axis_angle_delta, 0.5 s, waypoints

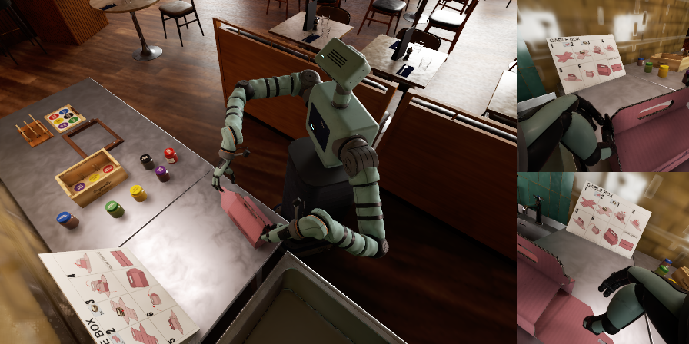R 511 133 1125, -16 32 -93, 92 40 -2, 44, tips 13 11 104, 18 67 105, 4 68 105. L 409 360 1128, 26 -59 -77, -91 -41 0, 5, tips 15 -27 91, 15 -52 92, 5 -36 63. Base. Camera 521 704 1953, -14 -58 -80, -97 25 -1

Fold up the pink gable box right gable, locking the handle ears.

right position: 1.8 -4.0 -2.5; rotation: -0.37 -0.93 0.00 4.1; gripper: 4.4; thumb: 0.0 0.0 0.0; index: 0.0 0.0 0.0; middle: 0.0 0.0 0.0
left position: 0.0 0.0 0.0; gripper: 0.5; thumb: 0.0 0.0 0.0; index: 0.0 0.0 -0.1; middle: 0.0 -0.1 0.0
base: 0.0 0.0 0.0
